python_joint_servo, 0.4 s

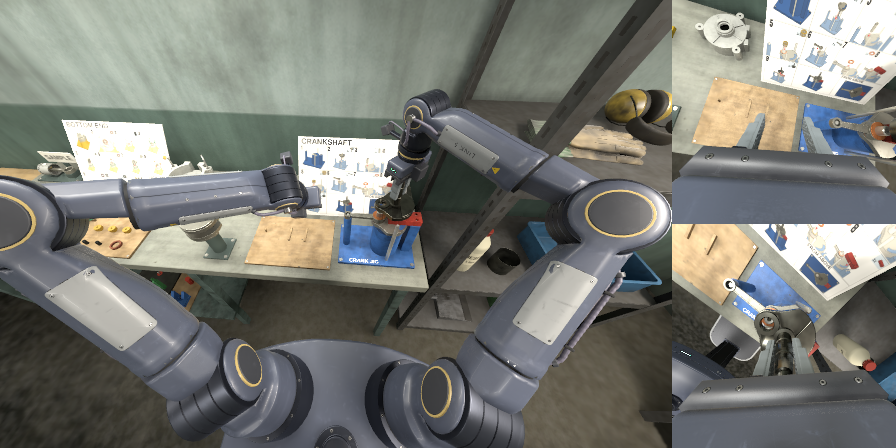R joints 15 41 59 75 130 -93 -3, 520 -135 569, 4 3 -100, 70 -71 1, 23. L joints 31 25 67 115 105 -55 78, 488 122 532, 58 -3 -81, 9 -99 11, 53. Torso joints 554. Base. Head 4 51. Camera 50 5 997, 63 4 -78, 7 -100 0
right.servo_j([0.270, 0.714, 1.034, 1.302, 2.265, -1.630, -0.058])
right.gripper.move(0.023)
left.servo_j([0.535, 0.435, 1.164, 2.009, 1.830, -0.954, 1.362])
left.gripper.move(0.053)
torso.move(0.554)
base.move(0.000, 0.000, 0.000)
head.move(0.070, 0.889)

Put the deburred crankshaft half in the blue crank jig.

right.servo_j([0.267, 0.711, 1.035, 1.295, 2.266, -1.639, -0.059])
right.gripper.move(0.000)
left.servo_j([0.999, 0.298, 1.342, 2.144, 1.862, -0.604, 0.953])
